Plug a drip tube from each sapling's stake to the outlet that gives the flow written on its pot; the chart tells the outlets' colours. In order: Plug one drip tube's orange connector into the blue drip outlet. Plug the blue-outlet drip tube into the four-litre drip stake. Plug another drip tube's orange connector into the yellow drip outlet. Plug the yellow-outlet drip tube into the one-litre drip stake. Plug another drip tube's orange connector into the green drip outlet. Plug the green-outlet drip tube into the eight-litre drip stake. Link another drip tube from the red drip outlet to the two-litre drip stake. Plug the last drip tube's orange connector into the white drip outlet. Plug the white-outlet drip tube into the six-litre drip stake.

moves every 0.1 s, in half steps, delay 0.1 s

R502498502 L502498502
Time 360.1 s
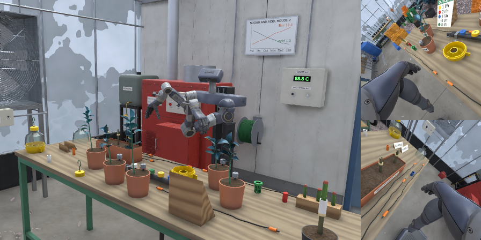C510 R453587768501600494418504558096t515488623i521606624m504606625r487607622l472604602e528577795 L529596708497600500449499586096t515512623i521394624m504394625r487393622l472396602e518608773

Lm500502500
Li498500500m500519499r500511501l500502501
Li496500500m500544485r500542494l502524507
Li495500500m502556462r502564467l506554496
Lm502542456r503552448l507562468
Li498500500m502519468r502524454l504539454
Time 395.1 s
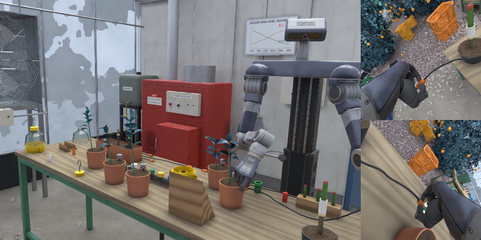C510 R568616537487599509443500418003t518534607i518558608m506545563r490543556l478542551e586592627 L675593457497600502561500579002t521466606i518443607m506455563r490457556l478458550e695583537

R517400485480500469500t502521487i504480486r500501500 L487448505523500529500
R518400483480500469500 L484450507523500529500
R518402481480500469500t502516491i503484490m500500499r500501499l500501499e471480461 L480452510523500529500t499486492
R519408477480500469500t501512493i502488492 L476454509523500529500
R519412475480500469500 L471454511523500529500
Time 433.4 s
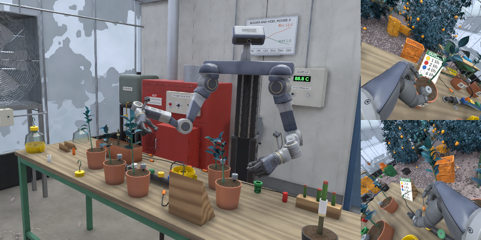C510 R468584631577554465458500409022t516521606i516573608m506543574r490540566l479539560e508585687 L577608568415544531534500594013t517473607i517433608m506456574r490459566l479461560e663591648

hold
hold
L503482495
L507462487
L510444482
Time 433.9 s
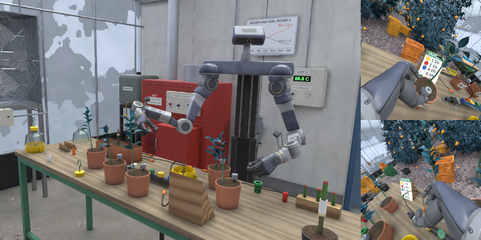C510 R468584631577554465458500409022t516521606i516573608m506543574r490540566l479539560e508585687 L577605567415544531534500594013t517473607i517433608m506456574r490459566l479461560e665590645

L512432482e532476462
L514418482
L513408486
L510402492
L509400498e533464456
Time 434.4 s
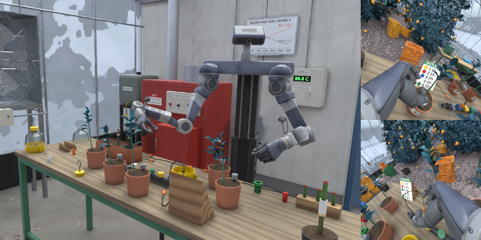C510 R468584631577554465458500409022t516521606i516573608m506543574r490540566l479539560e508585687 L580584562416544531534500594013t517473607i517433608m506456574r490459566l479461560e673583635

L508400502500500500500
L507402506
L503402507
L500400508e522450453
L498400512e522444453
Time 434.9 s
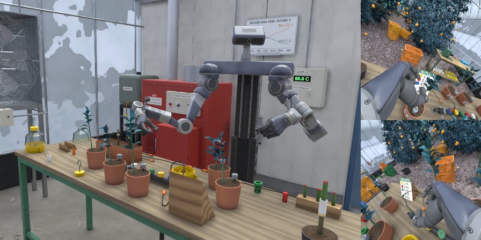C510 R468583631577554465458500409022t516521606i516573608m506543574r490540566l479539560e508585687 L581557563416544531534500594013t517473607i517433608m506456574r490459566l479461560e680571622

L497402514e518444453
L493402515
L491404516
L489414516
L487424514e501444464
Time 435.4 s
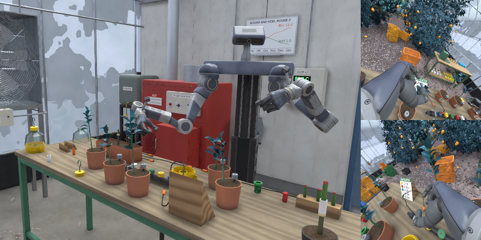C510 R468584631577554465458500409022t516521606i516573608m506543574r490540566l479539560e508585687 L579530566416544531534500594013t517473607i517433608m506456574r490459566l479461560e683555610

L489440512
L492454511
L496474507
hold
hold
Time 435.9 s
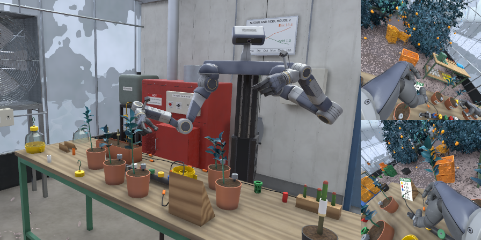C510 R468584631577554465458500409022t516521606i516573608m506543574r490540566l479539560e508585687 L577518568416544531534500594013t517473607i517433608m506456574r490459566l479461560e683547605

hold
hold
hold
B503498494
B508493484
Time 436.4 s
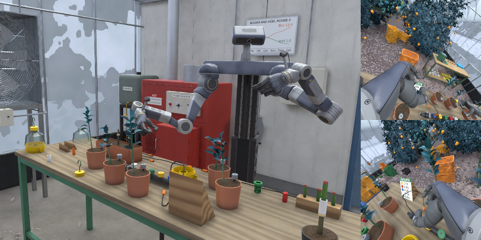C510 R467583631576554464458500409022t516521606i516573608m506543574r490540566l479539560e508585687 L576518568416544531535500594013t517473607i517433608m506456574r490459566l479461560e682547604

B513488472
B517483462
B522479452
B526475443
B529472436
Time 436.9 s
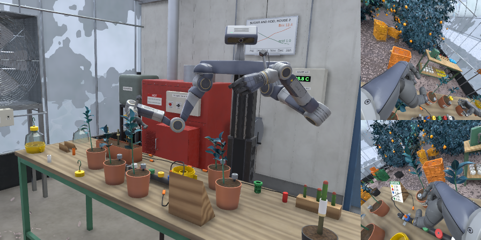C510 R444584648570554453444500417022t516521606i516573608m506543574r490540566l479539560e493585697 L542518568422544544549500587013t517473607i517433608m506456574r490459566l479461560e652547588

B530470431
L501496506500498500500 B532468427
B533467424
B534466423
B533466424
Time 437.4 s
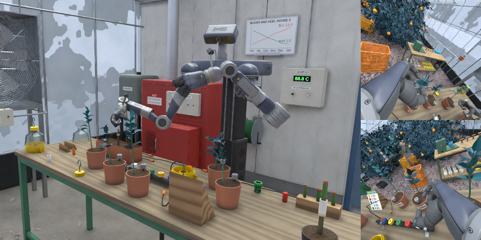C510 R412583687554554435423500436022t516521606i516573608m506543574r490540566l479539560e473585720 L483518583437544564571500570013t517473607i517433608m506456574r490459566l479461560e594547570

B532468428
B529471433
B527473439
L510498500 B524477446
B520481455
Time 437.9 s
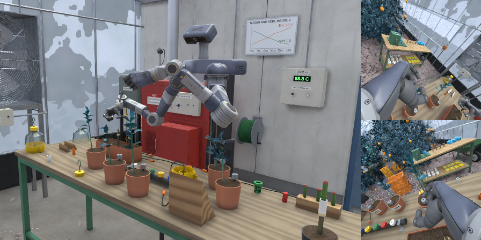C510 R393584728536554424409500458022t516521606i516573608m506543574r490540566l479539560e460585745 L436518610455544578586500551013t517473607i517433608m506456574r490459566l479461560e541547569

B515485465
B511490476
B506495488
hold
hold
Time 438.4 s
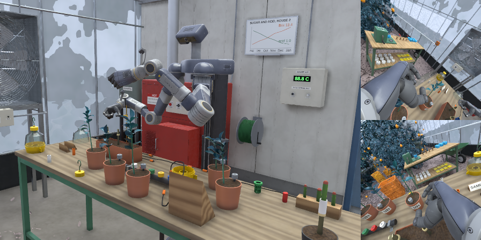C510 R389584742530554421406500465022t516521606i516573608m506543574r490540566l479539560e458585753 L422518620461544581590500544013t517473607i517433608m506456574r490459566l479461560e525547572

hold
hold
hold
hold
hold
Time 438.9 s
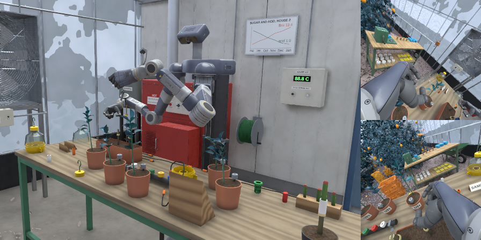C510 R389584741530554421406500465022t516521606i516573608m506543574r490540566l479539560e458585753 L423518620461544581590500544013t517473607i517433608m506456574r490459566l479461560e525547572

R504498501
hold
hold
L503486507501496494500
L504474513502490488500
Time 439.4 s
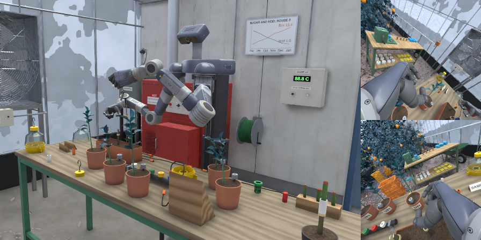C510 R389583741530554421406500465022t516521606i516573608m506543574r490540566l479539560e458585753 L423517620461544581589498545013t517473607i517433608m506456574r490459566l479461560e524545571

L509472516503486484500
L519472516506484481500
L532478515507480475500
L543486511508478473500
L551496508508478473500e524446491
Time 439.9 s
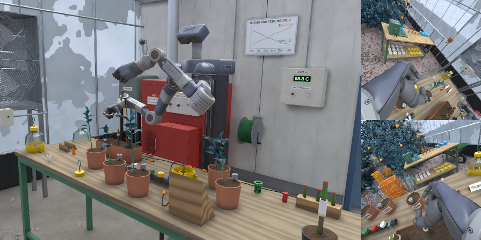C510 R389584741530554421406500465022t516521606i516573608m506543574r490540566l479539560e458585753 L429511624457549576578478559013t517473607i517433608m506456574r490459566l479461560e524530567

L556508505508478471500e530450494
L559518502508478471500e531458498
L559524500508476471500
L560530498508478471500
L560536496508478471500
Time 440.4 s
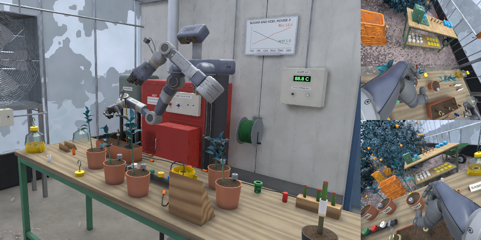C510 R389584741530554421406500465022t516521606i516573608m506543574r490540566l479539560e458585753 L444517623455556570554455571013t517473607i517433608m506456574r490459566l479461560e534519567

L560542494508478471500
L561548492508478471500
L559552490508478471500e538496506
L555554489508478471500e540500504
L553558488508478471500e533502507
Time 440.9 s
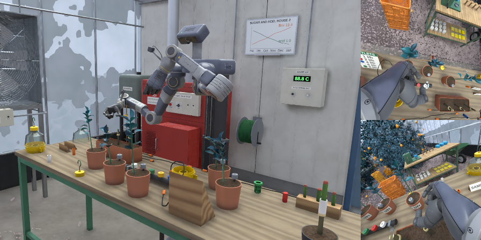C510 R389584741530554421406500465022t516521606i516573608m506543574r490540566l479539560e458585753 L460531620456563564522438575013t517473607i517433608m506456574r490459566l479461560e545518568

L551562488508478471500e531508506
L550564486508478471500e533506509
L546566485508478471500
L544570484506476471500
L540572484506476471500e524504505
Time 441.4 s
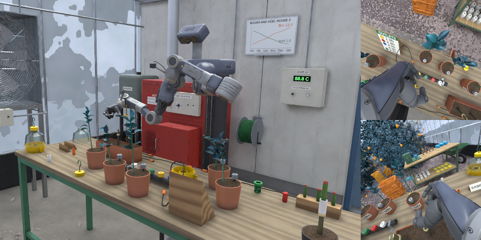C510 R389584741530554421406500465022t516521606i516573608m506543574r490540566l479539560e458585753 L473550616461570560488431572013t517473607i517433608m506456574r490459566l479461560e554521570

L536572483508478471500e525484509
L535574480508478471500e521480508
L530576482506478473500
L528578481506476473500
L524578480506476471500
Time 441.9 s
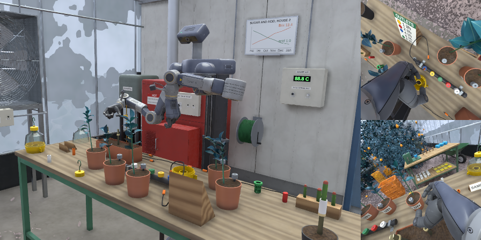C510 R389584741530554421406500465022t516521606i516573608m506543574r490540566l479539560e458585753 L482571610468575557454434560013t517473607i517433608m506456574r490459566l479461560e558521572

L520580480508478471500
L516582481508478471500
L512582480506476471500
L510582482506476471500e463526491
L508582481506478473500e461528492
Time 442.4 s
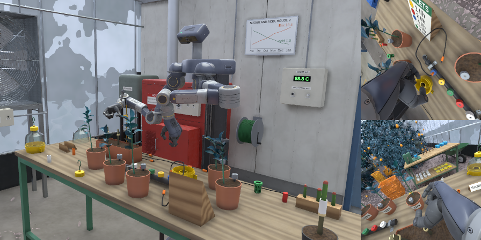C510 R389584741530554421406500465022t516521606i516573608m506543574r490540566l479539560e458585753 L486594605477579557426448542013t517473607i517433608m506456574r490459566l479461560e552529570

L504582480508478473500e458532494
L500582482508476471500e452540496
L497582483506476471500
L495582483506478473500
L493580482508478473500
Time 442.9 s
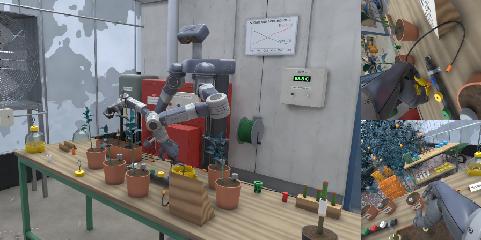C510 R389584741530554421406500465022t516521606i516573608m506543574r490540566l479539560e458585753 L486618599486580558407469521013t517473607i517433608m506456574r490459566l479461560e539541570

L491578486508478473500
L490574488506478473500
L492568490505478475500e435540518
L495556493504482478500
L497544495504486482500
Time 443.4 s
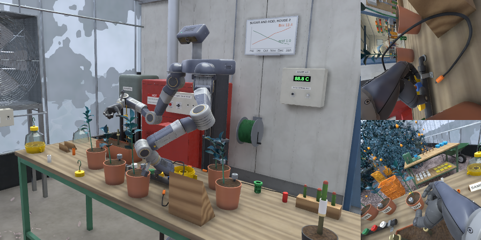C510 R389584741530554421406500465022t516521606i516573608m506543574r490540566l479539560e458585753 L483637596494578562400493500013t517473607i517433608m506456574r490459566l479461560e523553574

L498530498502488488500
L500520498502492492500
L502510498501496496500
hold
hold
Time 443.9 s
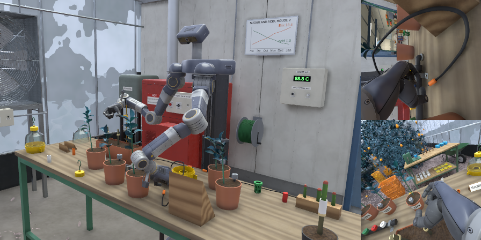C510 R389584741530554421406500465022t516521606i516573608m506543574r490540566l479539560e458585753 L483643596496577563400500494013t517473607i517433608m506456574r490459566l479461560e518557577

L501518504498498500500
L501536506
L499544506500498500500
L499542504
L499530504498498500500
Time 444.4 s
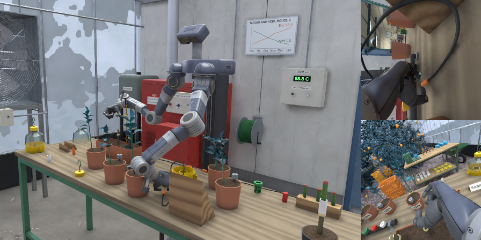C510 R389584741530554421406500465022t516521606i516573608m506543574r490540566l479539560e458585753 L483652597495578563400500492013t517473607i517433608m506456574r490459566l479461560e514562581

L502516502
L502506500
L502502502
hold
hold
Lt501497500i501505500
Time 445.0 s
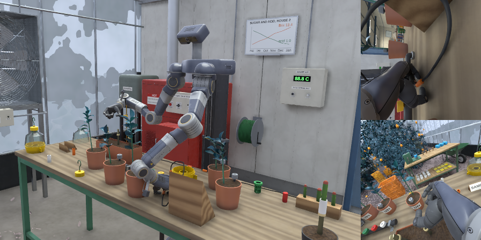C510 R389584741530554421406500465022t516521606i516573608m506543574r490540566l479539560e458585753 L483654597495578562400500491013t517473607i517433608m506456574r490459566l479461560e513563583

Lt501496500
Li501505500
Lt500497500i500505500
Li500505500
Lt500498500i500505500
Lt500498500i500505500
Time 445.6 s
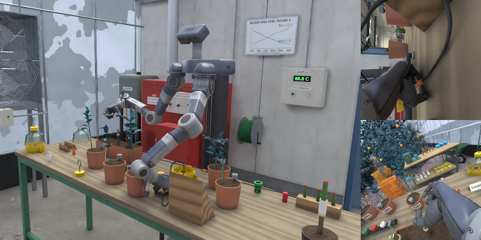C510 R389584741530554421406500465022t516521606i516573608m506543574r490540566l479539560e458585753 L483654597495578562400501491005t517468606i518439608m506456574r490459566l479461560e513563583

Lt500497500i500505500
Lt501497498i501504498
Lt502489493i503511493m500500497r500500498l500499498
Lt503481488i504518487r500500497l501500497
Lt503480488i504519487m500500497l501499497
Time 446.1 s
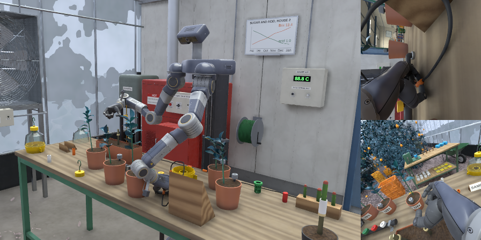C510 R389584741530554421406500465022t516521606i516573608m506543574r490540566l479539560e458585753 L483654597495578562400501491001t518465605i520442607m506456573r490459565l478461559e513563583

Li502519488m500500497r500500497l501499497
Lt502482491i503518490m500500497r500500497
Lt501487494i502514493m500500497l500500498
Lt501488495i502513494m500500497r499500497l500500498
Lt502486493i502515492m500500497l500500498
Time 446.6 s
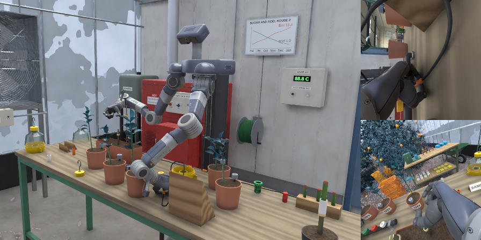C510 R389584741530554421406500465022t516521606i516573608m506543574r490540566l479539560e458585753 L482654597495578562400501491000t518464605i520443607m506456568r491459561l479460555e513563583

Lt503483491i502517490m500500497r500499497l500499498
L505492495t503479487i503520486m500500497l500499498
L511476486t504477485i505522484r500499498
L515456475t503481488i504519488m500499498r500499498l500499498e521470476
L519440469t502485492i503515491m500499498r499499498e526462471
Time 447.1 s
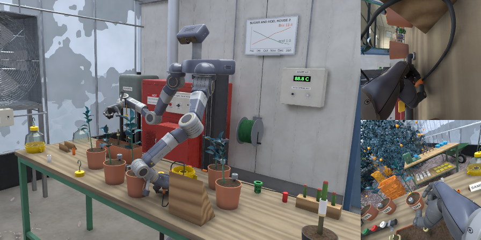C510 R389584741530554421406500465022t516521606i516573608m506543574r490540566l479539560e458585753 L484650595495578562400500491000t518464605i519443607m506456564r490458557l478459552e516560579

L521426466500502502500t501489495i502511494m500499498e539454467
L522412464499504506500t501490495i502510494m500499498r500499499l500499499e548446465
L521402466496508509500t502487493i503513493m500499500e555438468
L520400471495514515500t502484491i503515491r500499500e553424470
L518402479492518521500t503482489i504517489m500500501l500500501e553408472
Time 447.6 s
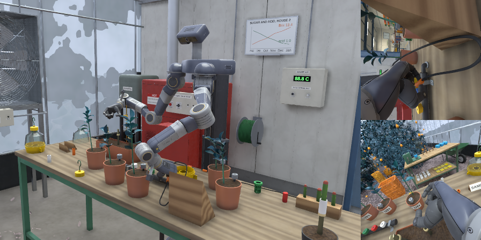C510 R389583741530554421406500465022t516521606i516573608m506543574r490540566l479539560e458585753 L488627585493580560400494496002t518465606i518443607m506454562r490457555l478457550e530543570

L518404489491520525500t503480487i504519487e559414481
L520414500491522525500t504478486i505521485
L520426510491522527500t503477485i505521484
L524440521489520524500
L528458534492518521500t503478486
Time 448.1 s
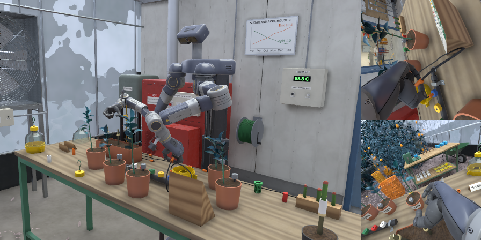C510 R389584741530554421406500465022t516521606i516573608m506543574r490540566l479539560e457585753 L493604584485582554406471517000t518464604i519443607m506455562r490457556l478457551e549525569

L529478540494514517500
L526496542496508509500
L520504531499504504500t503481489i505521485
L511502515t502483491i504519487
Lt501487494i503515490m500500499r500499499l500500499
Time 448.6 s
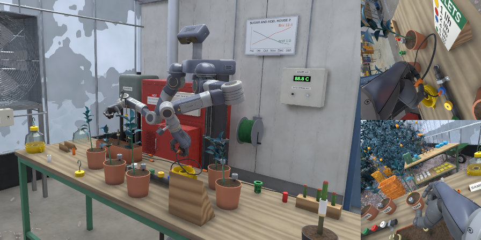C510 R389584741530554421406500465022t516521606i516573608m506543574r490540566l479539560e457585753 L500601593481583553411462527000t518464604i519443607m506455562r490457556l478457551e558524572

Lt501491497i502511493
Lt501492498i502511494
L502500502t501492497l501500500
hold
B499496500
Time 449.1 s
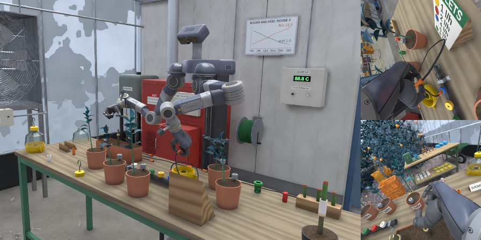C510 R389584741530554421406500465022t516521606i516573608m506543574r490540566l479539560e457585753 L500601593481583553411462527002t518465605i520443608m506455562r490456555l478457550e558524571

B496488500
Lt502491496m500500501r500501501l500501501 B493479500
B490471499
B487463499
B485456499
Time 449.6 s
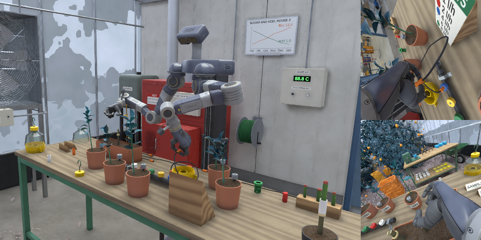C510 R389583751530554421406500465022t516521606i516573608m506543574r490540566l479539560e457585767 L499601603481582553411462527002t518465605i520443608m506455562r490457556l478458551e558524585

B484450500
B482445500
B480441499
B479439499
B479437499
